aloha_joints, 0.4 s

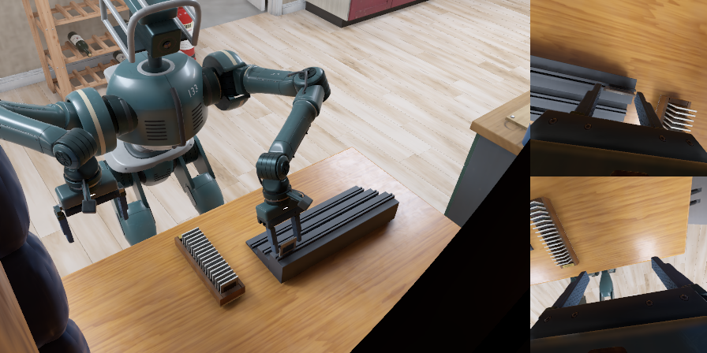R joints -19 127 33 105 -54 89 -148, 394 -326 1005, 0 0 -100, 0 -100 0, 110. L joints 109 18 -110 83 -88 69 -115, 572 62 873, 34 0 -94, 1 -100 0, 59. Torso joints 252. Base. Camera 1162 -457 1772, -60 45 -66, 58 82 3
[1.907, 0.317, -1.928, 1.455, -1.544, 1.213, -2.000, 0.54, -0.338, 2.214, 0.584, 1.834, -0.949, 1.558, -2.585, 1.00, 0.252, 0.000, 0.000, 0.000]

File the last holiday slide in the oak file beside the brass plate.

[1.906, 0.319, -1.927, 1.456, -1.544, 1.210, -2.010, 0.40, -0.338, 2.214, 0.584, 1.834, -0.949, 1.558, -2.585, 1.00, 0.252, 0.000, 0.000, 0.000]
